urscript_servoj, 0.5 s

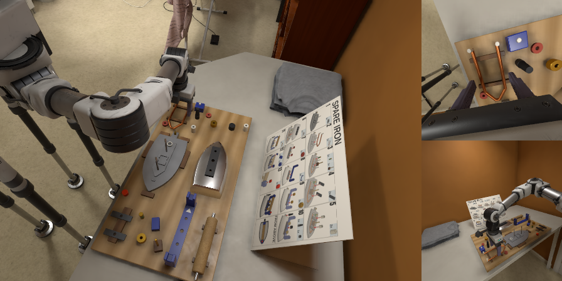R joints 25 107 -98 127 -81 73 9, 546 236 57, 0 1 -100, 100 0 0, 72. Torso joints 597. Base. Camera 786 -374 752, -10 59 -80, 96 27 7
servoj([0.4328, 1.8634, -1.7146, 2.2097, -1.4115, 1.2785, 0.1653])
rq_move(88)
set_torso([0.597])
set_base([0.000, 0.000, 0.0000])

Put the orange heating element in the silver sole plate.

servoj([0.4211, 1.8415, -1.7592, 2.2110, -1.4569, 1.2554, 0.1789])
set_base([0.000, 0.000, -0.0001])
